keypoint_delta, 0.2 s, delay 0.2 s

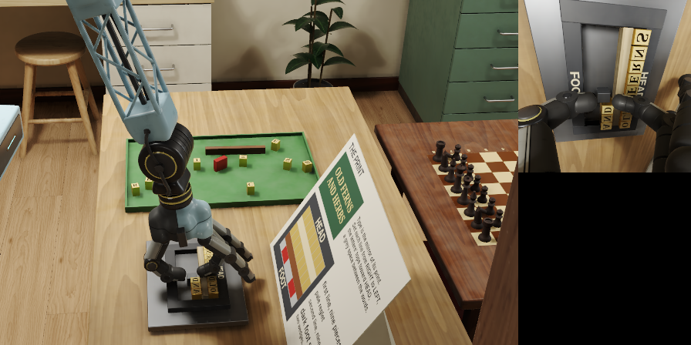R -96 996 1164, 14 99 1, 98 -14 14, 19, tips 0 -22 158, 30 108 170, 0 20 161, -30 105 170. Camera 1030, 2 55 84, 100 -3 0

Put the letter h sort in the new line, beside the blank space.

R501479505496500500505499504t500500500i500514490m500500500r500516490
